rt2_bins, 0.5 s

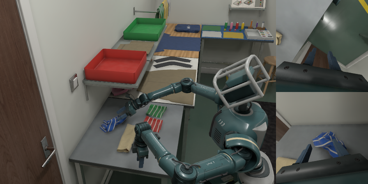R 748 -188 91, 79 30 -54, 35 -94 -1, 70. L 497 236 141, 7 4 -100, -44 90 0, 39. Base. Camera 261 1128 1095, 22 -83 -51, -97 -24 -3

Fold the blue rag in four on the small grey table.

0 140 132 119 129 126 128 99 128 128 128 128 128 128 165 128 128 128
